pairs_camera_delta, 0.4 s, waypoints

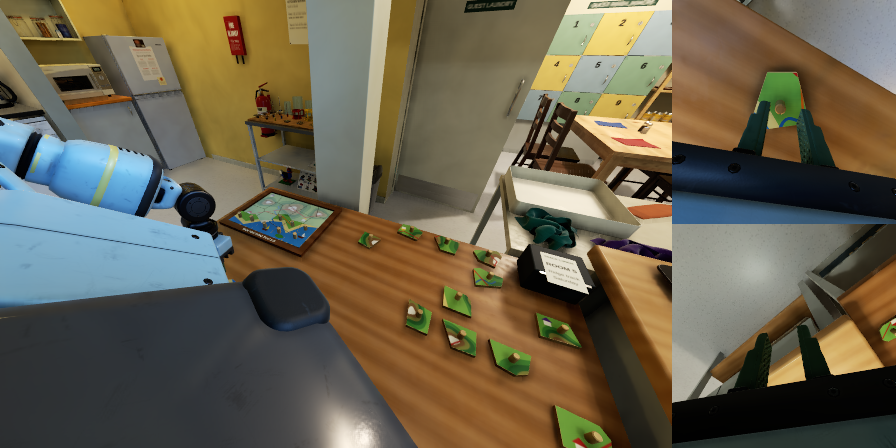R 427 361 -20, 0 79 61, -56 -51 65, 30. L -308 137 569, -4 88 48, -97 -14 18, 31. Base. Head 56 38. Camera 513, 0 -79 -61

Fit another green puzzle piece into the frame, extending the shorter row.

R: position x=+0 y=+0 z=+0 | L: position x=+3 y=+21 z=+14 rotation rx=-0.1 ry=+0.0 rz=+0.0 grip=-31 | base forward=+0 left=+0 turn_left=+0.0 | head pan=-0.1 tilt=+0.0
